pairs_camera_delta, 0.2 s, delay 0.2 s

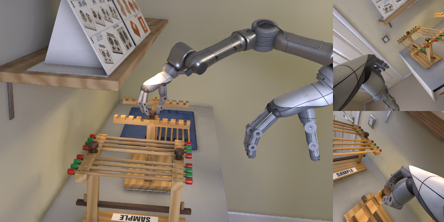R -50 2 1423, -5 95 31, -95 5 -31, 20, tips 16 34 134, 25 71 135, 7 70 135, -11 67 131. L 226 76 761, -6 95 31, 100 8 -4, 104, tips 9 10 133, 25 -112 135, 6 -113 135, -11 -113 131. Base. Camera 755, 6 -95 -31

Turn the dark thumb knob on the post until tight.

R: position x=-1 y=+0 z=-1 rotation rx=-2.0 ry=+39.8 rz=+13.3 grip=-15 thumb thumb_x=+2 thumb_y=+26 thumb_z=-10 index index_x=-3 index_y=-18 index_z=-6 middle middle_x=-1 middle_y=-9 middle_z=-3 ring ring_x=+0 ring_y=-2 ring_z=+0 | L: position x=+0 y=+0 z=+0 | base forward=+0 left=+0 turn_left=+0.0
